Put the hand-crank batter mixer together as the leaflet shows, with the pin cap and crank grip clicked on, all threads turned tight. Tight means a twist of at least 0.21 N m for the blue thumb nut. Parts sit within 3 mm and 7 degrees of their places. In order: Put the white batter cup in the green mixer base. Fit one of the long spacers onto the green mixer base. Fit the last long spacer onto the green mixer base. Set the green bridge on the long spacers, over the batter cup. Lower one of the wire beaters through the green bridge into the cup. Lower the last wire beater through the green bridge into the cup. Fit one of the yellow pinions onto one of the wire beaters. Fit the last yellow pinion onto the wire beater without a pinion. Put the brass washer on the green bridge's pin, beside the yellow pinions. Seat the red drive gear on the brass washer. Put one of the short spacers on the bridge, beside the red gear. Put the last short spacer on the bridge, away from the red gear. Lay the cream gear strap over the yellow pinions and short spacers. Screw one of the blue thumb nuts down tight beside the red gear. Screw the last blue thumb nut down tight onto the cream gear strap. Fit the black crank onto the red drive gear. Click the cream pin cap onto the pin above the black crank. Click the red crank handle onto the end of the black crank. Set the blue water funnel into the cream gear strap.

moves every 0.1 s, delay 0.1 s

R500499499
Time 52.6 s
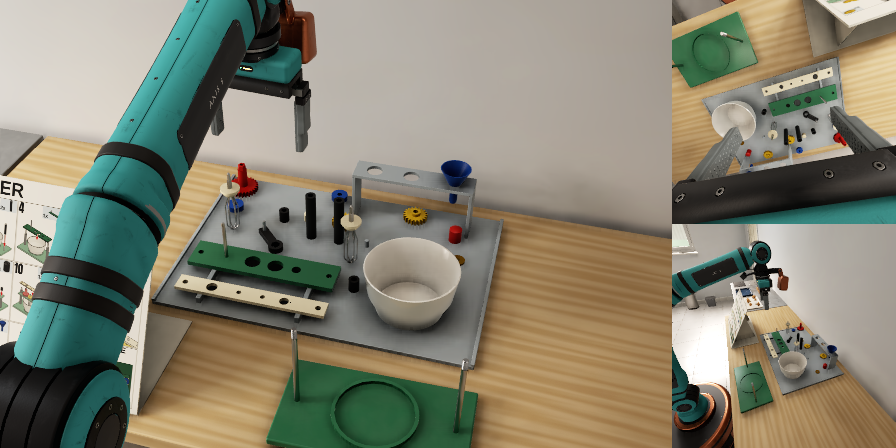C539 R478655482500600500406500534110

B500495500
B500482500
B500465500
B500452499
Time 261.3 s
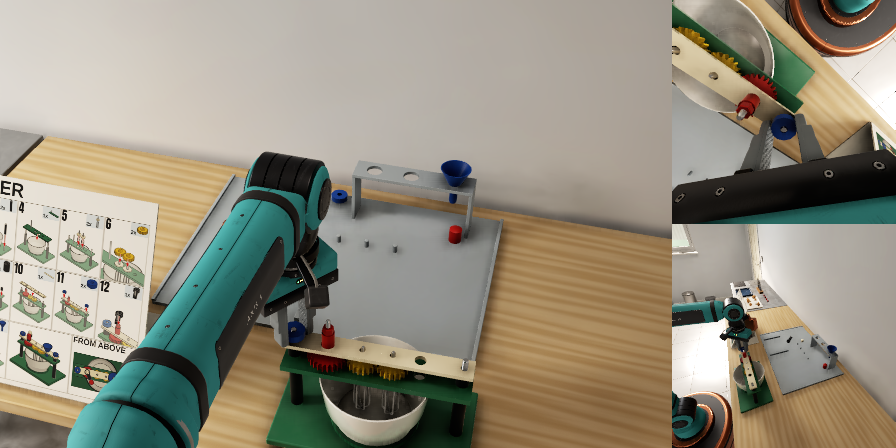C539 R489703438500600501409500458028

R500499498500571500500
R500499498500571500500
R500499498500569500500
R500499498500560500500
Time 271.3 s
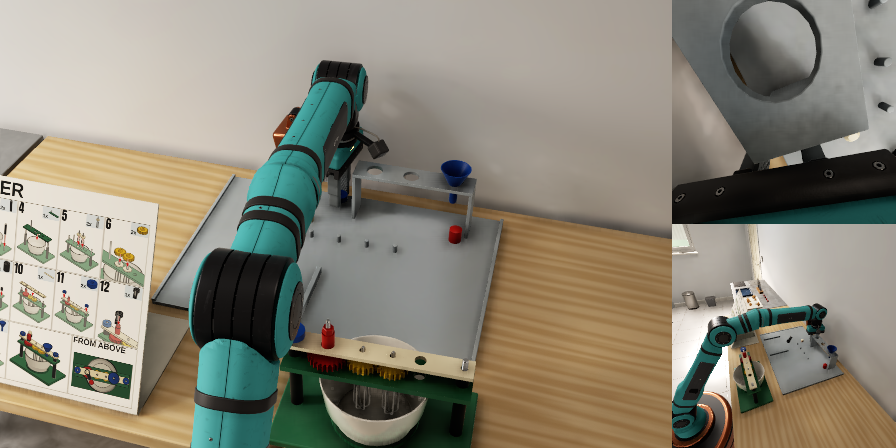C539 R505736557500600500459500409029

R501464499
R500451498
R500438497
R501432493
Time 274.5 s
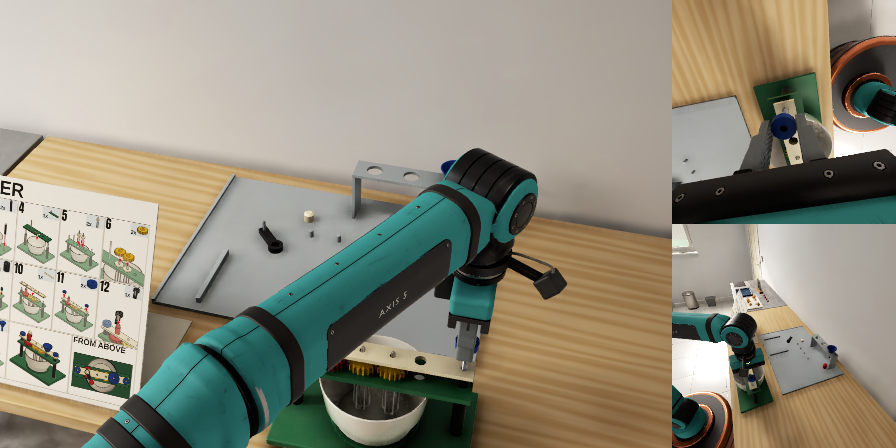C539 R543696425500600501475501403029

hold
hold
hold
R499500499
R499502499
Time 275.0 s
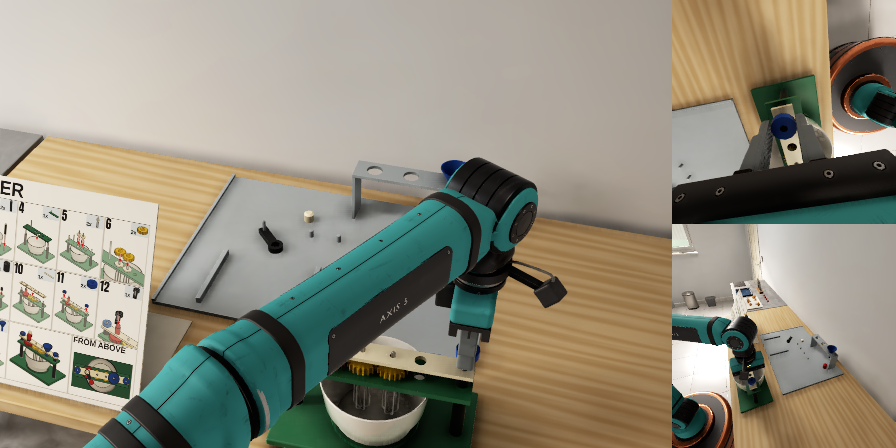C539 R543698424500600500475500403029

R499503499
R499504499
R499505499
R499506499
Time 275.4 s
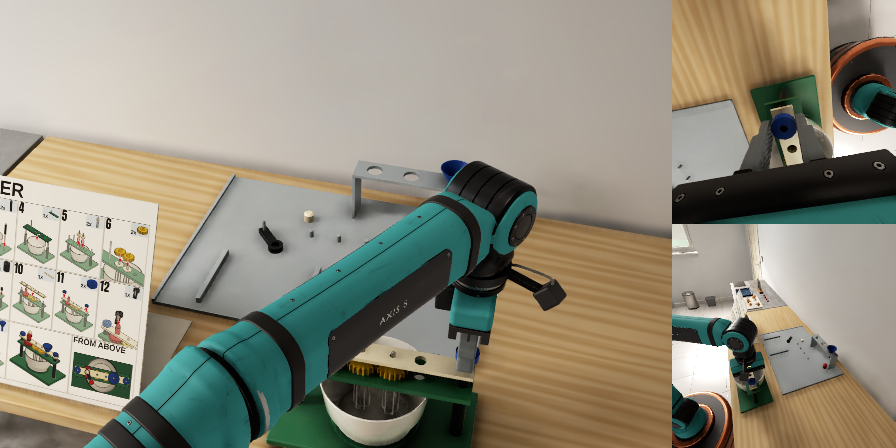C539 R543699424500600500475500403029

R499499499
hold
hold
hold
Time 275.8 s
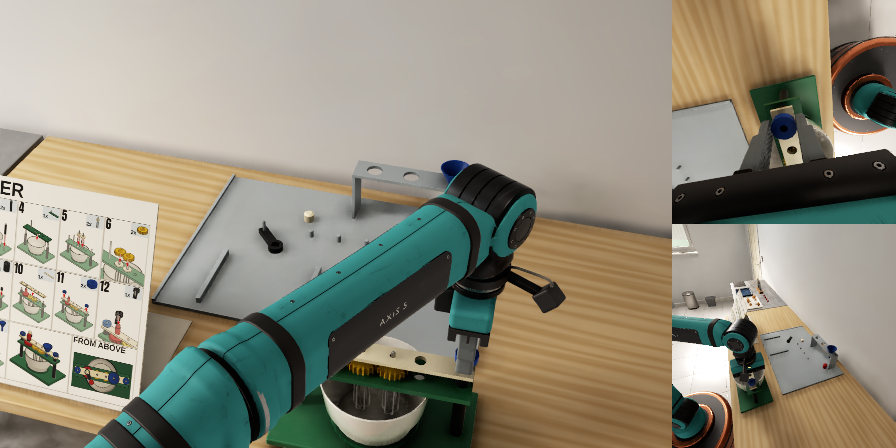C539 R543699424500600500475500403029

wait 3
R499500499
hold
R499500498
R500500498
R501499499
hold
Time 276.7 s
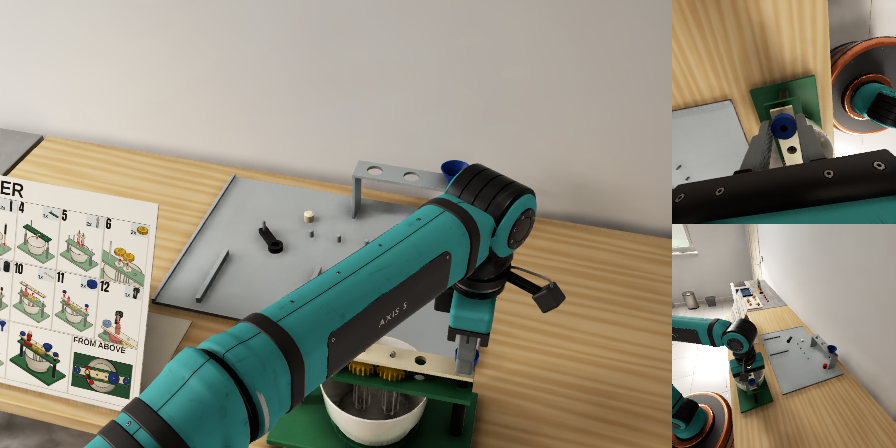C539 R543699424500600500475500403029

R501499500
R501499501
R500499501
R499499501
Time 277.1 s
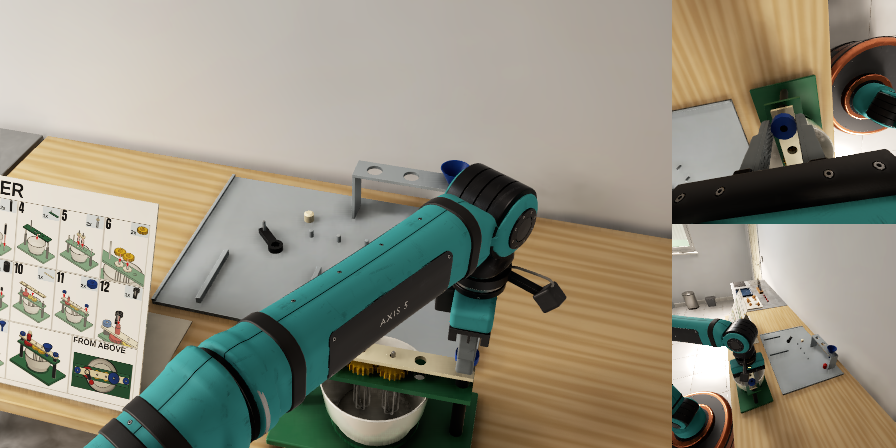C539 R543699424499600500475500403029

R498499500
R498499499
R498499498
R499499497
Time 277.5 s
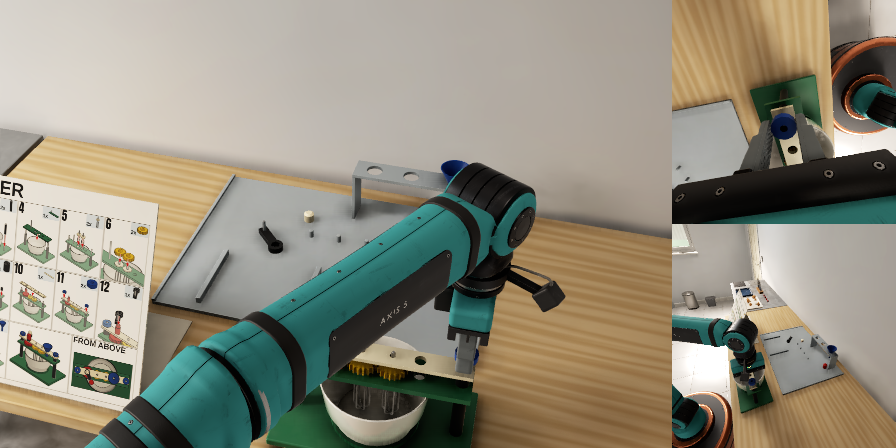C539 R543699425500600500475500403029

R500499498
hold
hold
R500499500
R500501500
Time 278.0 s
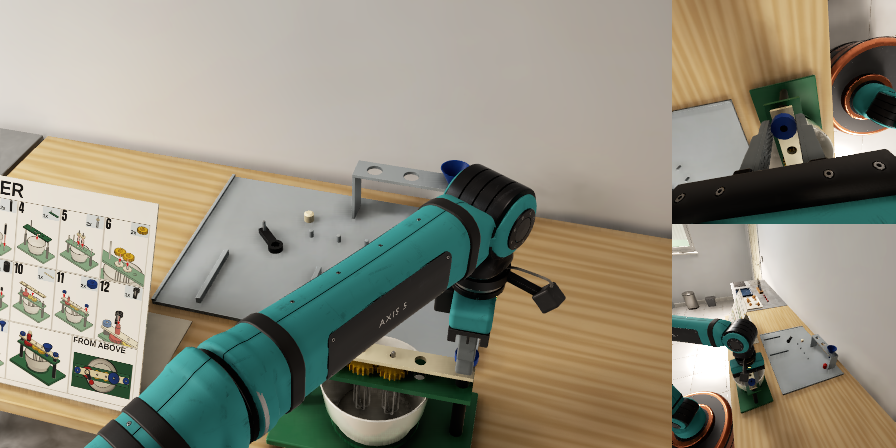C539 R543700424500600500475500403029

R500503500
R499505499
R499505499
hold
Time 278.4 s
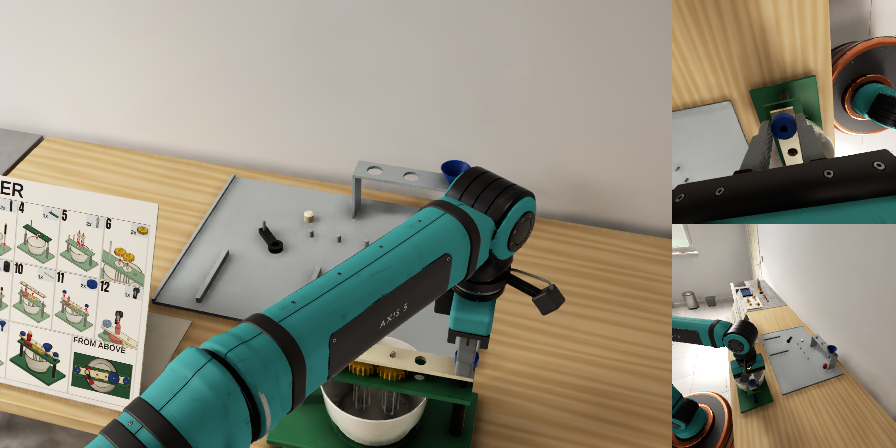C539 R543701424500600500475500403029

hold
hold
hold
R500499499500522500500
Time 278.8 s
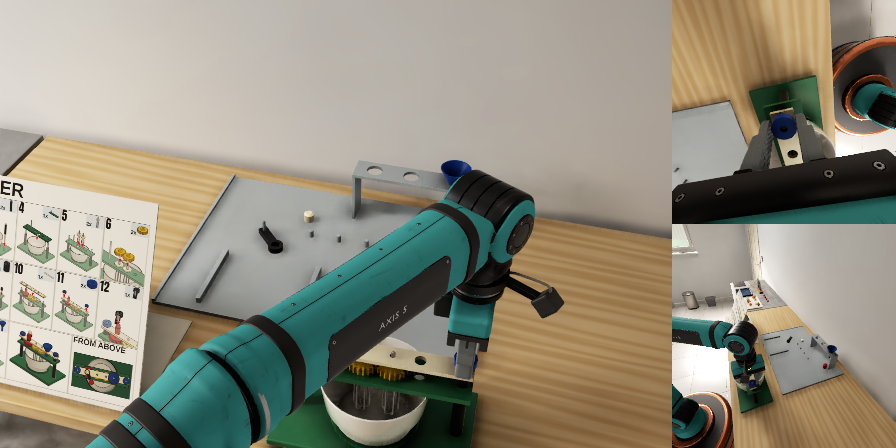C539 R543702424500600500475500403029

R500499499500545500500
R500499499500565500500
R500499499500572499500
R500499499500574499500
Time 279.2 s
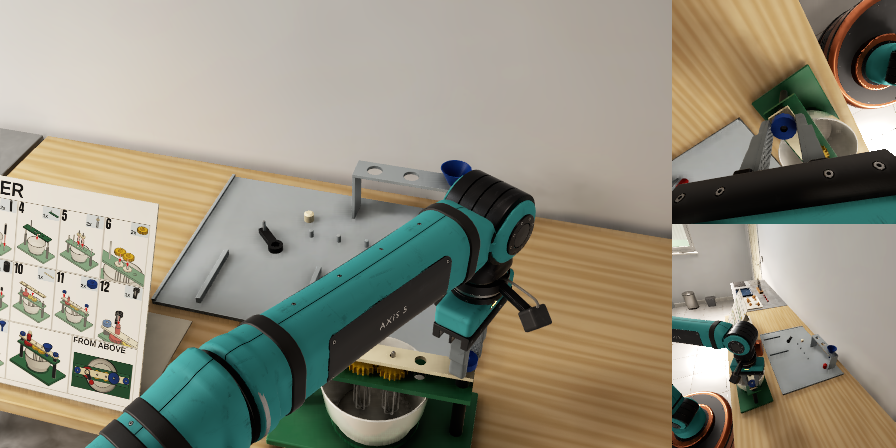C539 R543702424500600500426500433029

R499499499500574500500
R499499499500574500500
R499499499500574500500
R499499499500574500500
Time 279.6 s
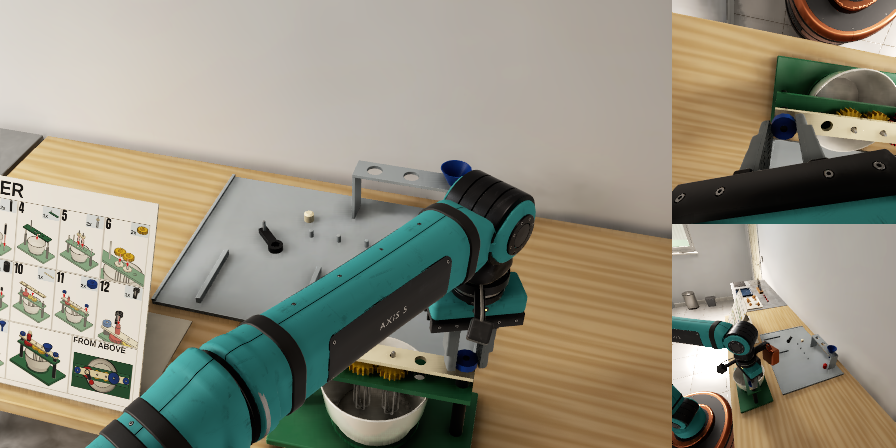C539 R543702425500600500400500499029

R499499499500574500500
R499499499500574500500
R499499499500574500500
R499499499500574500500
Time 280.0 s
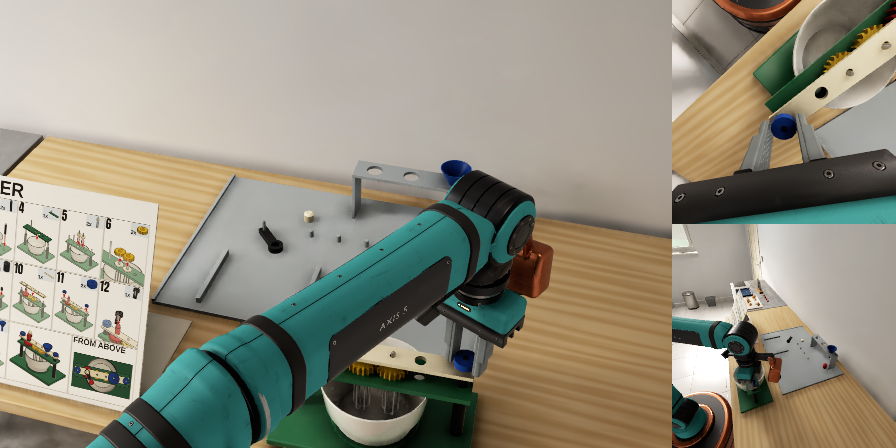C539 R543702424500600500431500573029

R499499499500573500500
R499499499500573500500
R499499499500574500500
R499499499500574500500
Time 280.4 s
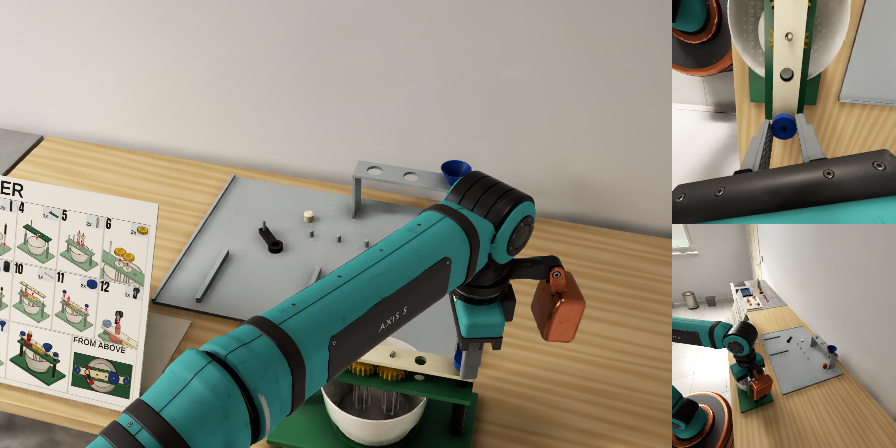C539 R543702424500600500507500600029

R499499499500574500500
R499499499500573500500
R499499499500573500500
R499499499500574500500
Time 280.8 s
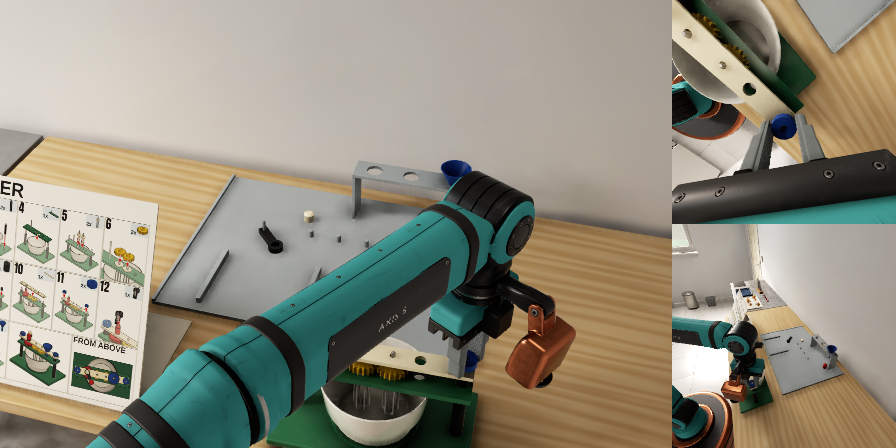C539 R543702424500600500584500554029

R499499499500574501500
R499499499500574501500
R499499500500570501500
R499499500500551500500
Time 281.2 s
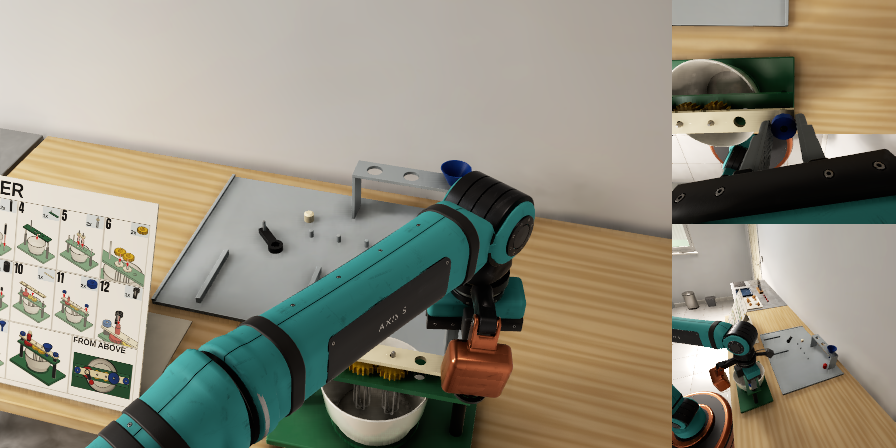C539 R543702424500600500597500475029

R499499500500525500510
R499499499500488500509
R499499499500458500500
R499499499500437500500
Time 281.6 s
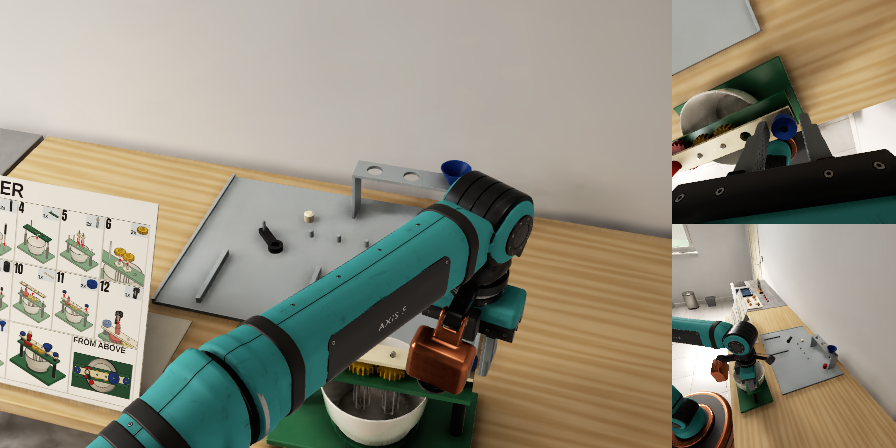C539 R543702424500600500593500462038

R499499499500429500500
R499499499500427500500
R500499499500427500500
R500499499500427500500
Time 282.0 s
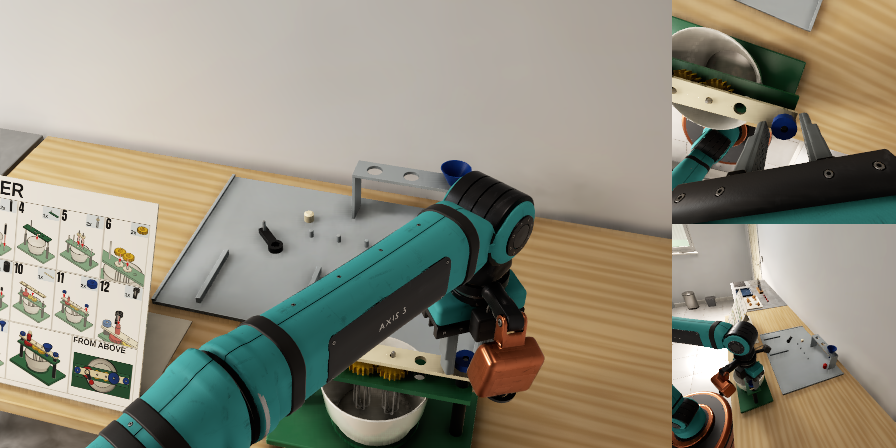C539 R543702424500600500593500538038

R499499499500427500500
R499499500500427500500
R499499499500426500500
R499499499501426500500
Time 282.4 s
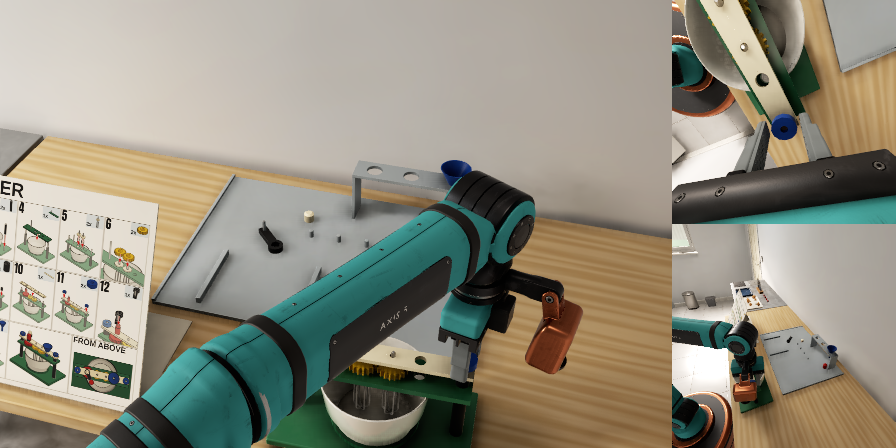C539 R543702424500600499536501593038

R499499499501426500500
R499498499501427500500
R499498499500427500500
R500499499500427500500
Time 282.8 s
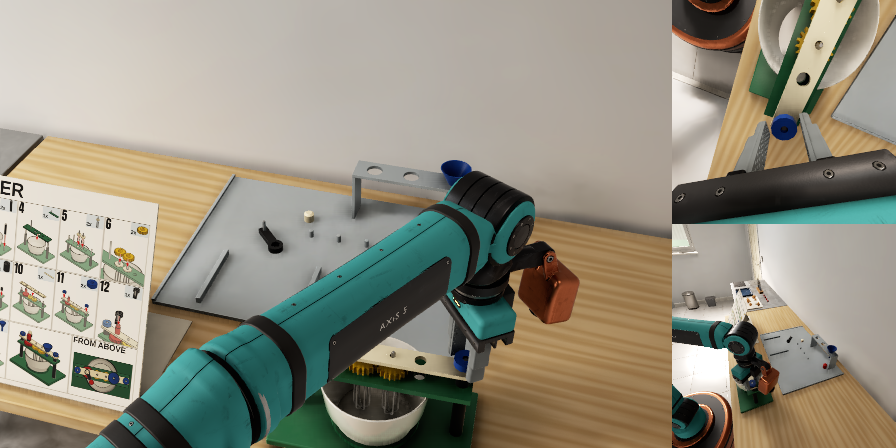C539 R543702424500600500447500585038

R500499499500427500500
R500499500501427500500
R499499500501427500500
R499499499501427500500
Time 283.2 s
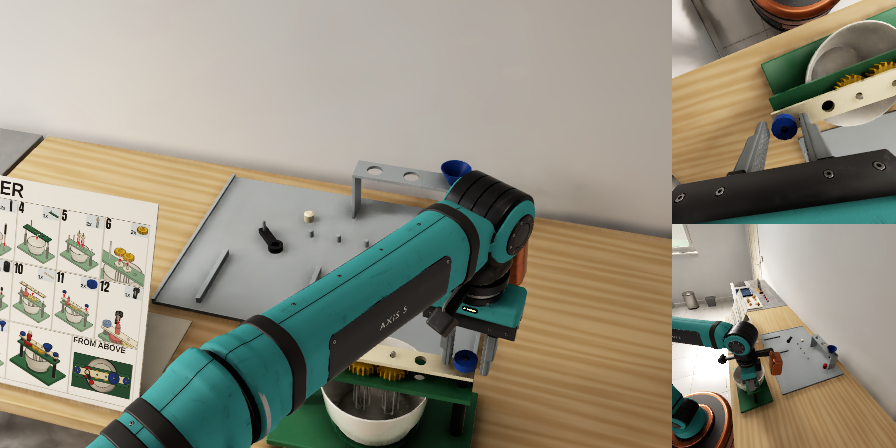C539 R543702424500600500402500519038

R499499499500426500500
R499499499500426500500
R499499499500426500500
R499499499500427500500
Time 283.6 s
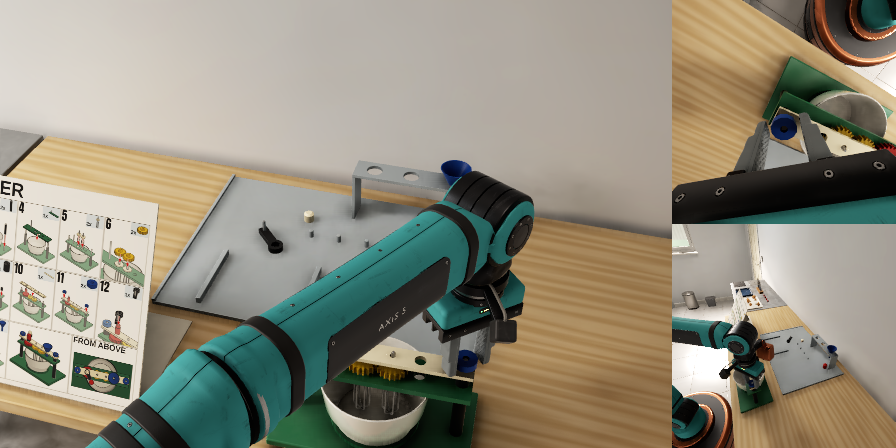C539 R543702424500600500414500449038

R499499499500427500500
R499499499500427500500
R499499499500427500500
R500499499500427500500
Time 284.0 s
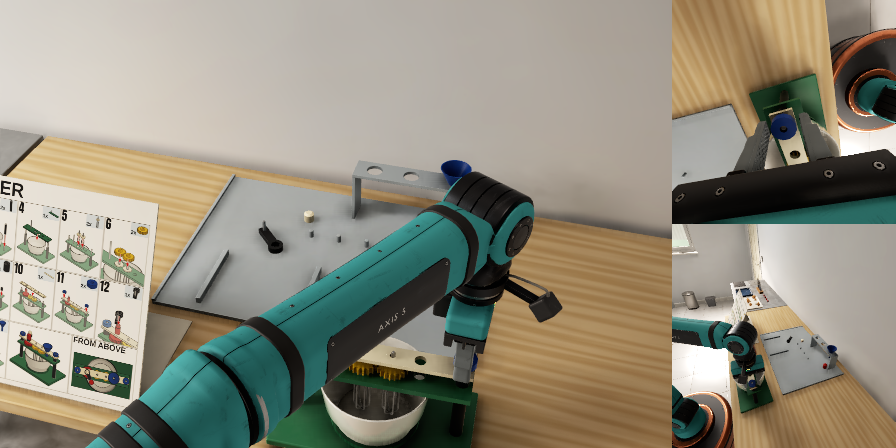C539 R543702424500600501479501402038

R500499499499430500500
R500499500499449500500
hold
R499498500500490500500
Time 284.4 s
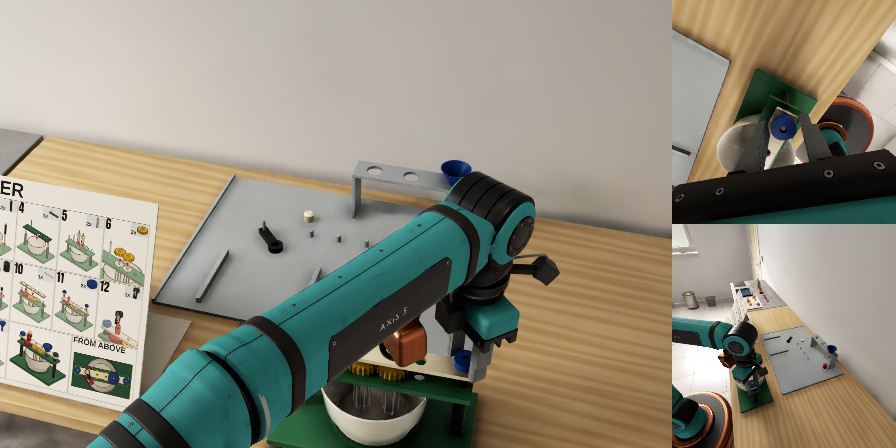C539 R543702424500600500548500412038

hold
hold
R499499499
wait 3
R499499499500523500487
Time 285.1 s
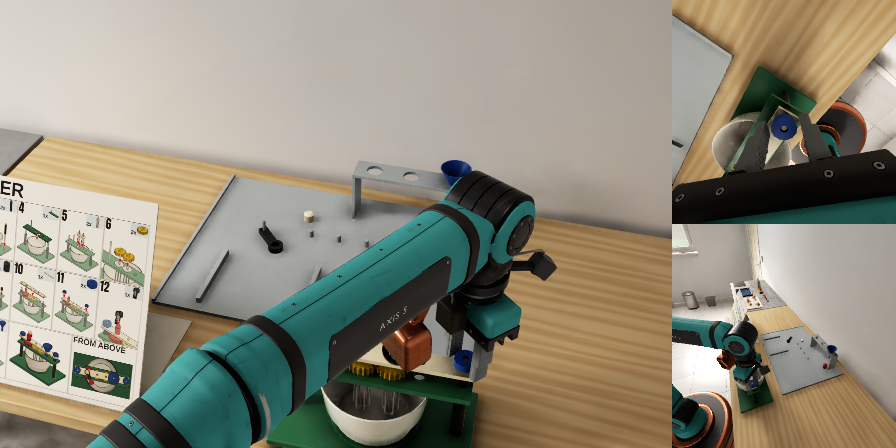C539 R543702424500600500552500414038

R499499499500546500500
R499499499500565500500
R499499499500571500500
R499499499500573500500
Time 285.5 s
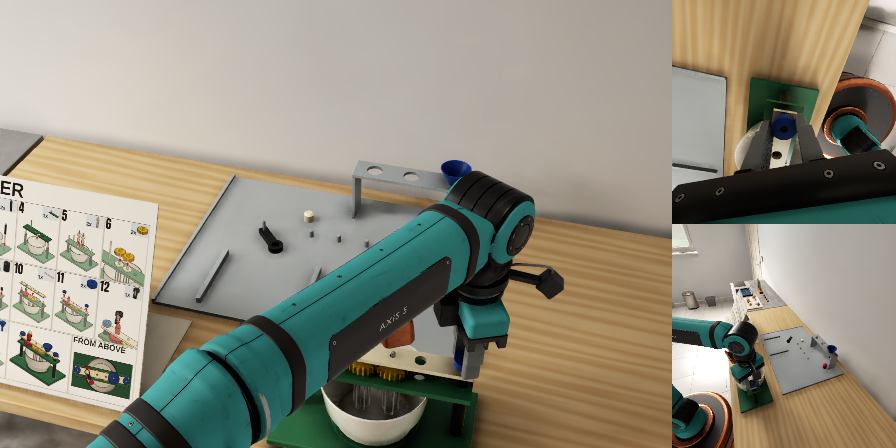C539 R543702424500600500497500400028

R499499499500574500500
R499499499500574500500
R499499499500573500500
R499499499500573500500
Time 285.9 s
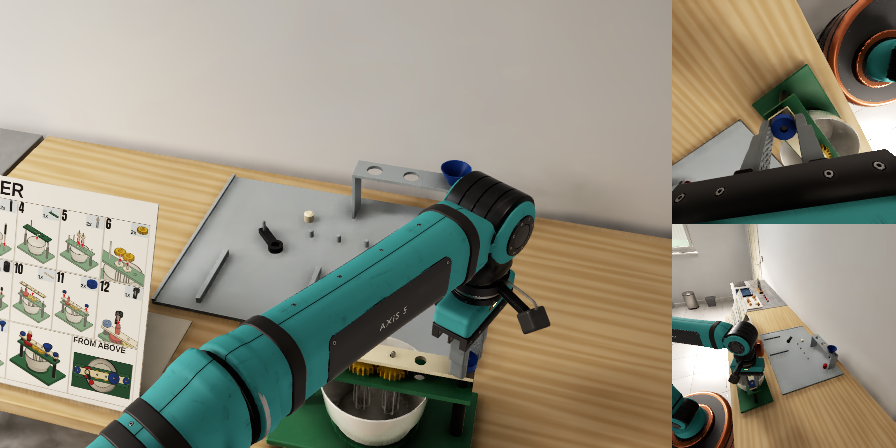C539 R543702424500600500431500427028

R499499499500573500500
R499499499500574500500
R499499499500574500500
R499499499500574500500
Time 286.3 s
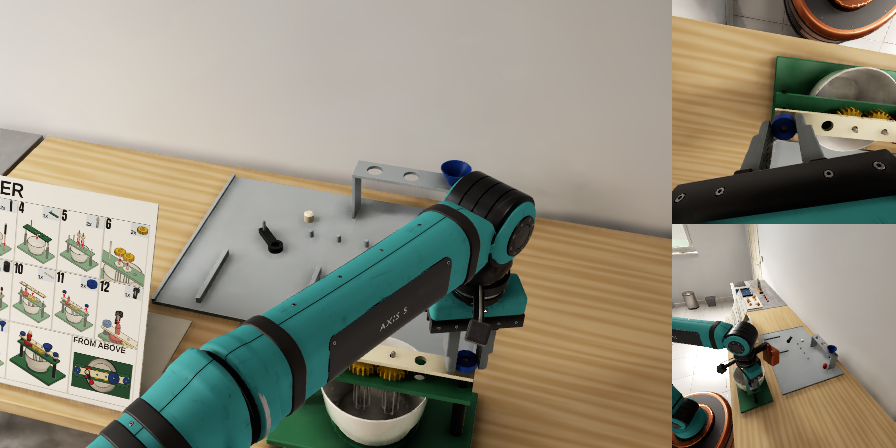C539 R543702424500600500401500511028

R499499499500573500500
R499499499500573500500
R499499499499573500500
R499499499499573500500
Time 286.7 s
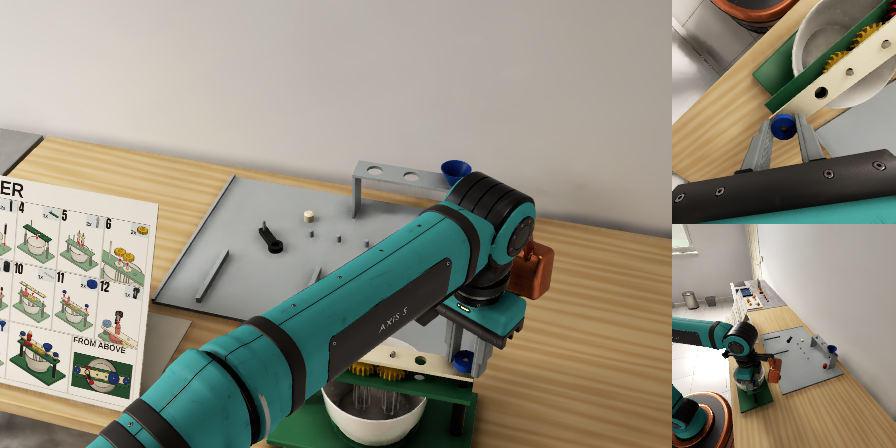C539 R543702424500600500441500580028

R499499499499573500500
R499499499500574499500
R499499499499574500500
R499499499499574500500
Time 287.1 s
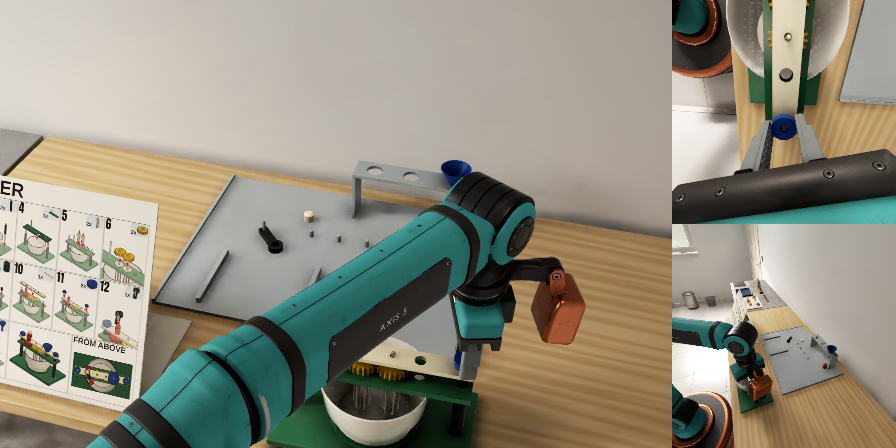C539 R543702424500600500519500598028

R499499499500573500500
R499499499500573500500
R499499499500573500500
R499499499500573500500
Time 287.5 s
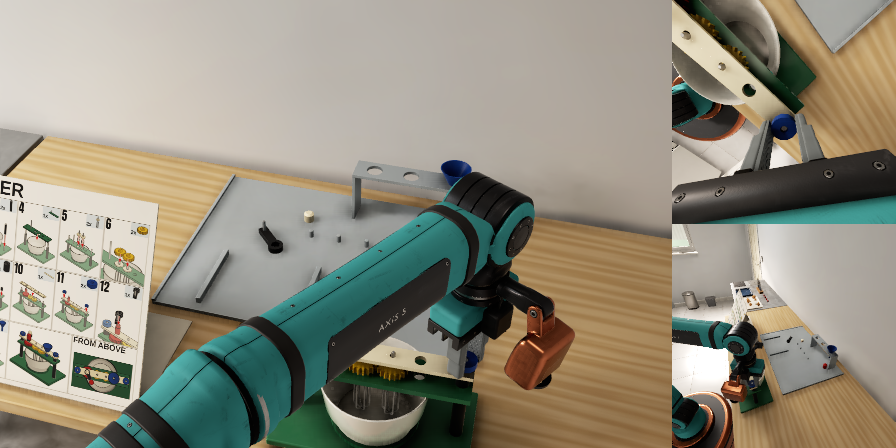C539 R543702424500600500579500562028

R499499499500573500500
R499499499500574501500
R499499499500570501500
R499499499500551501500
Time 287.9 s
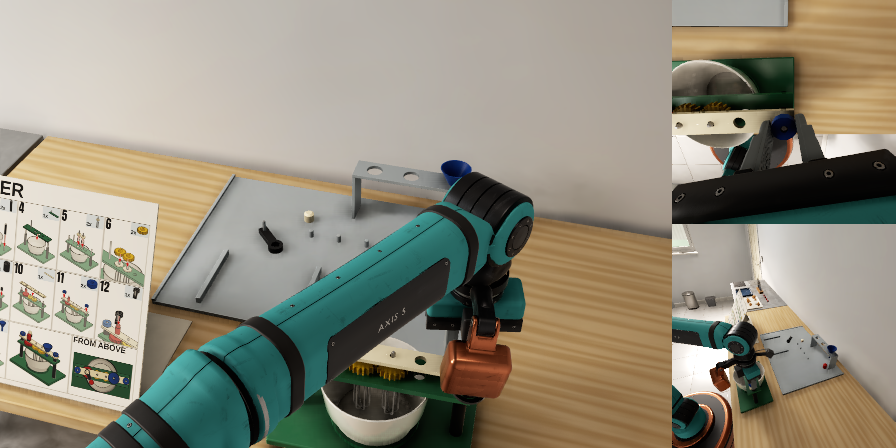C539 R543702424500600500597500475028

R499499499500524500510
R499499499500488500500
R499499499500457500500
R499499499500437500500
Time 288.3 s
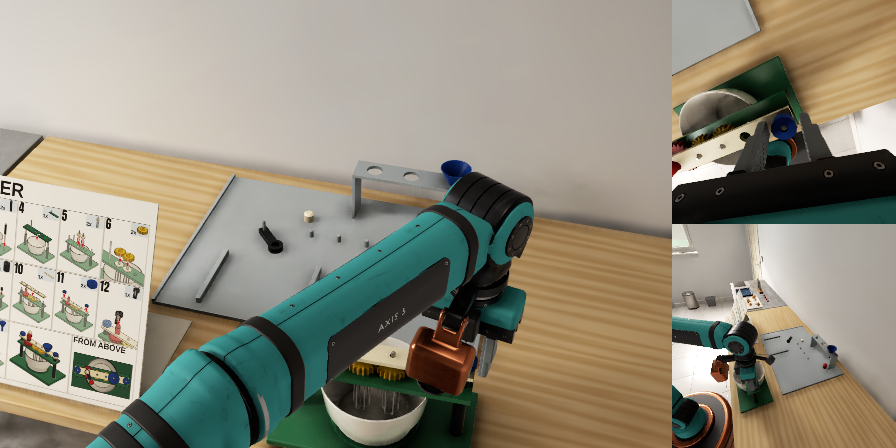C539 R543702424500600500595500469038

R500499499500429500500
R499499499500427500500
R499499500500427500500
R499499500500427500500
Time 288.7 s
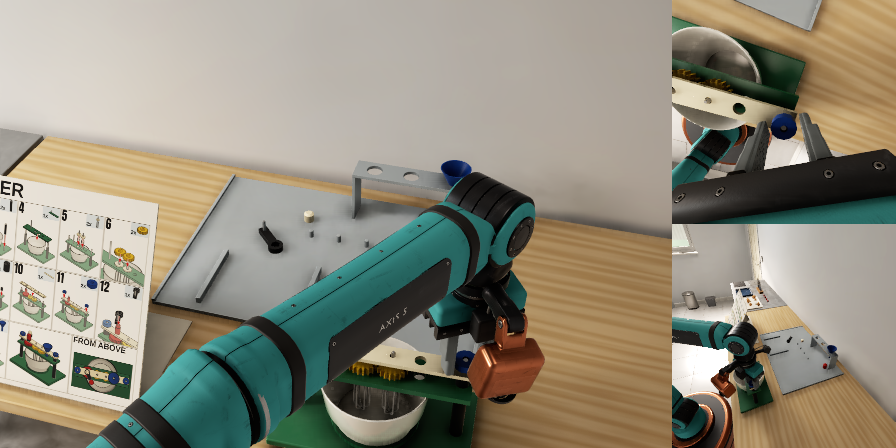C539 R543702424500600500593500538038

R499499499500427500500
R499499499500427500500
R499499499500426500500
R499499499501426500500
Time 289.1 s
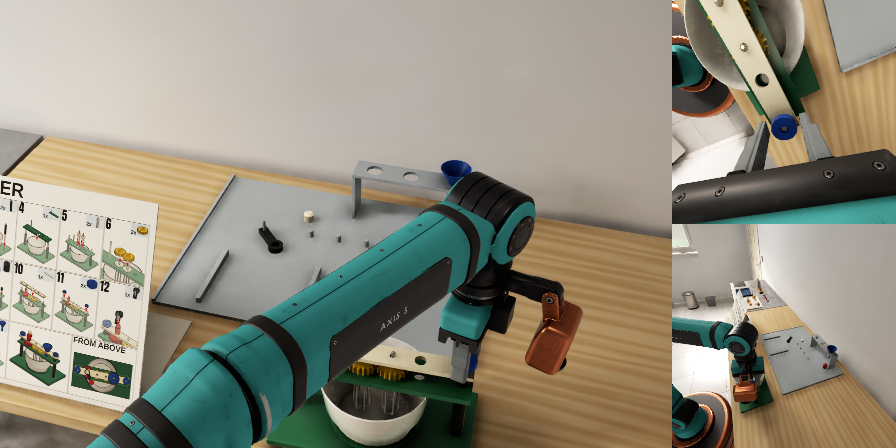C539 R543702424499600499526501597038

R500499499501426500500
R500499499501427500500
R500499499500427499500
R499499499500427500500
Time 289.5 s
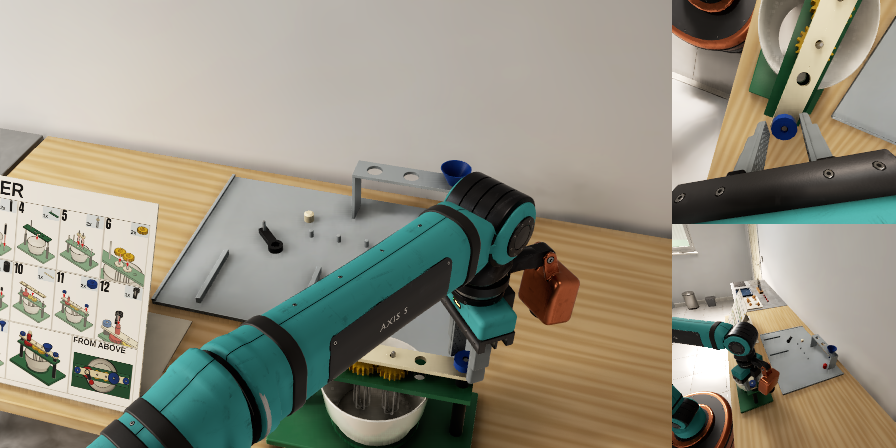C539 R543702424500600500455500590038

R499499499500427500500
R499499499500427500500
R499499500501427500500
R499498499501427500500
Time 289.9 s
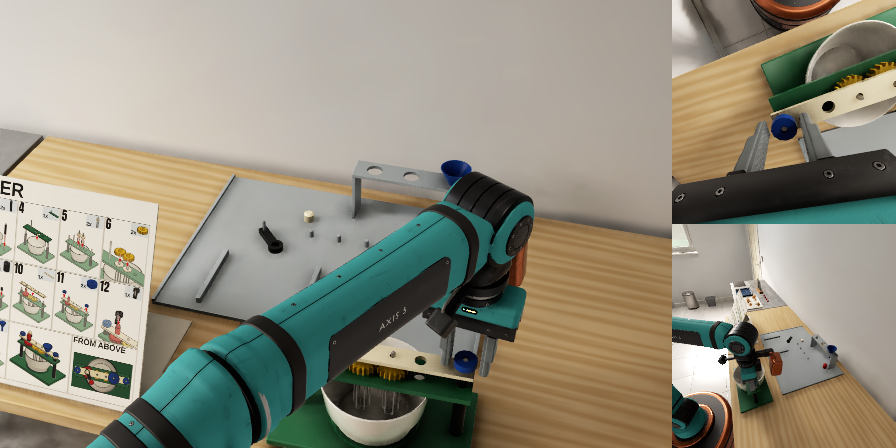C539 R543702424500600499404500529038

R499498499500426500500
R499499499500426500500
R499499499500426500500
R499499499500427501500
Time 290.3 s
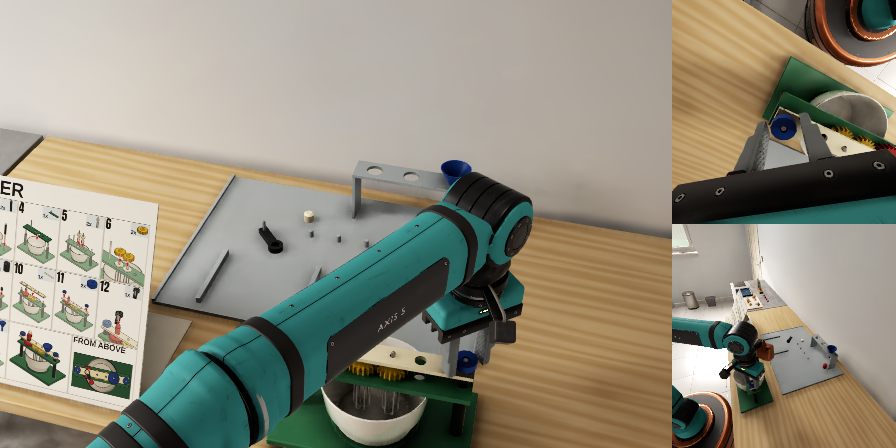C539 R543702424501600500414501449038

R500499499500427500500
R500499500500427500500
R500499500500427500500
R499499499500427500500
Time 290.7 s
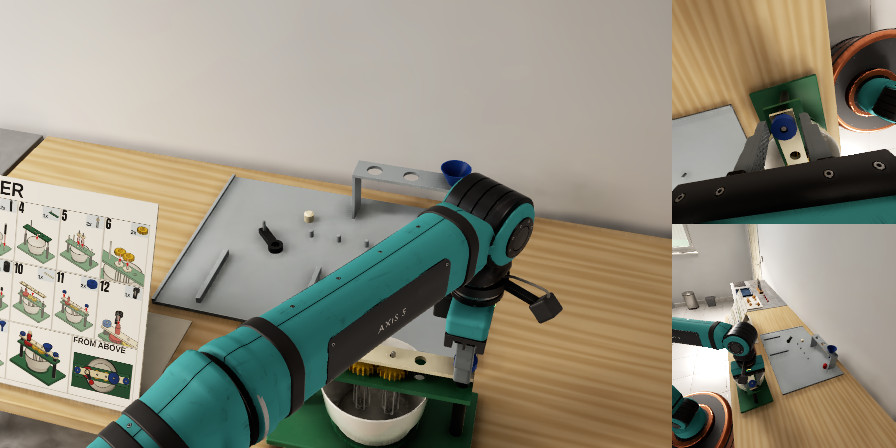C539 R543702424500600501479501402038

R499499499499430500500
R499499499500449500500
hold
R499499499500490500500
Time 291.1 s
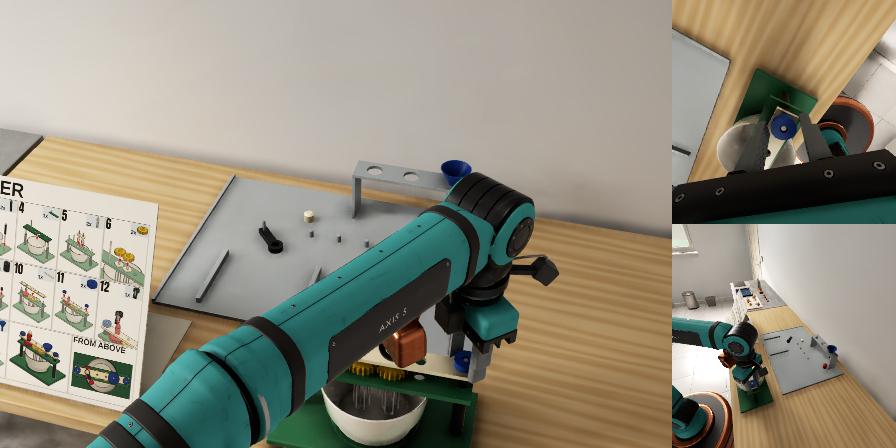C539 R543702424500600500550501413038

hold
hold
hold
R499499500500523500487
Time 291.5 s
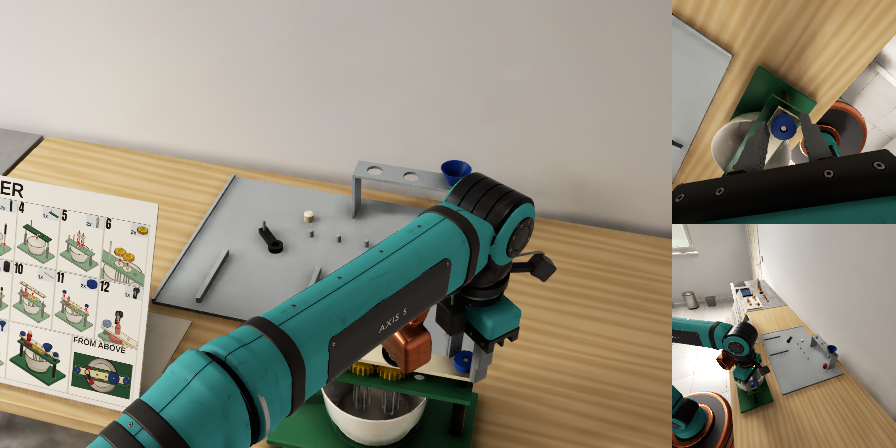C539 R543702424500600500552500415038

R500499500500546500500
R500499499500565500500
R500499499500572500500
R500499499500573500500
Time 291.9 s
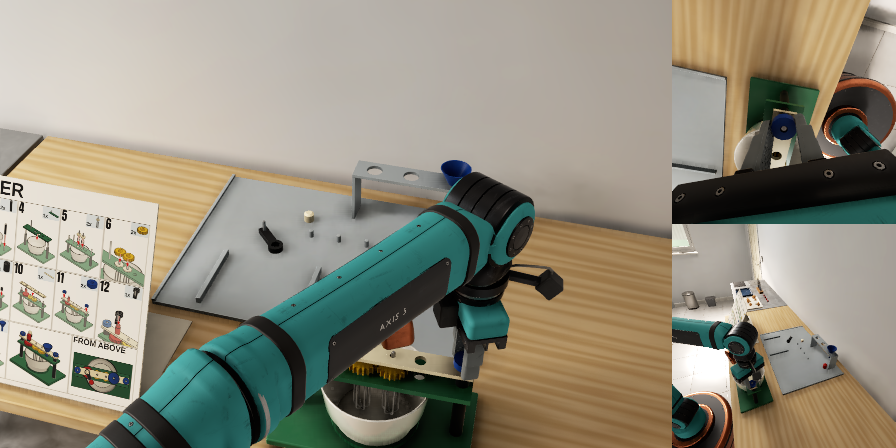C539 R543702424500600500497500400027

R500499499500574500500
R500499499500574500500
R499499499500574500500
R499499499500573499500
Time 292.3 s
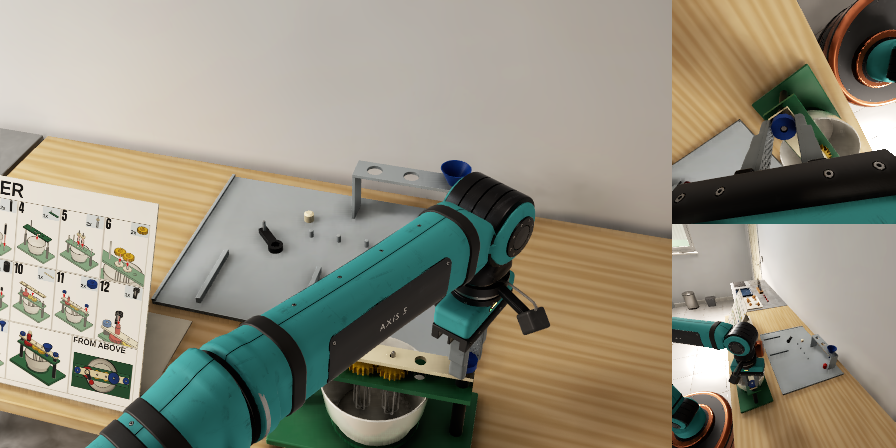C539 R543702424500600500424500435027

R499499499500573499500
R499499499500573499500
R499499499500574500500
R499499499500574500500
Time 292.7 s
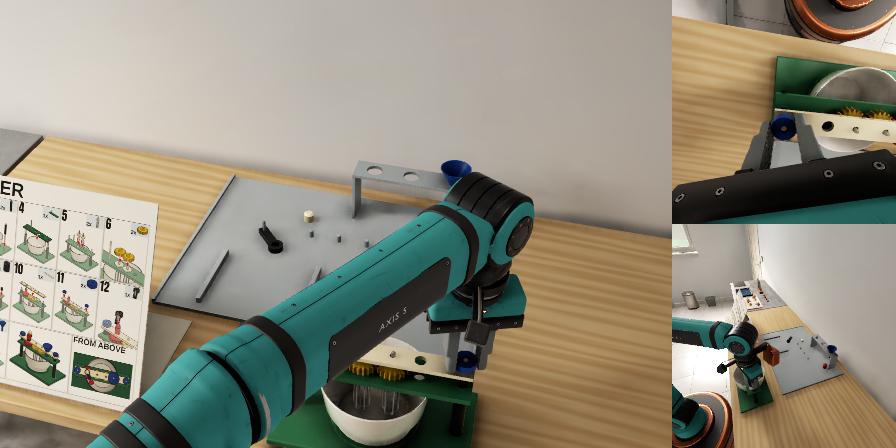C539 R543702424500600500401500511027

R499499499500573500500
R499499499500573500500
R499499499500573499500
R499499499500574499500
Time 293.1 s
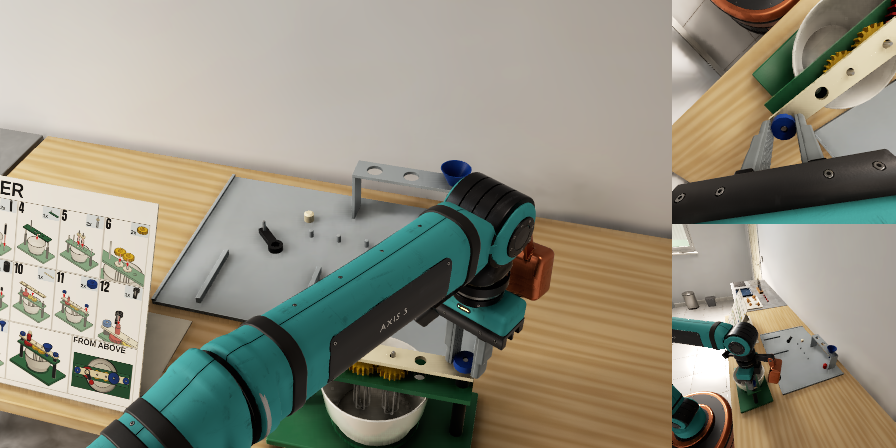C539 R543702424500600500441500580027

R499499499500573500500
R499499499500573500500
R499499499500573500500
R499499499499574500500
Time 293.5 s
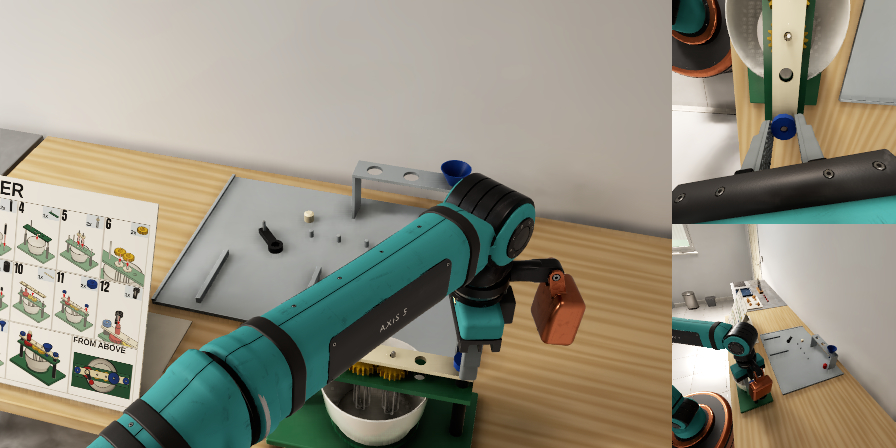C539 R543703424500600500518500598027

R499499499500574500500
R499499499500574500500
R499499499500573500500
R499499499500573500500
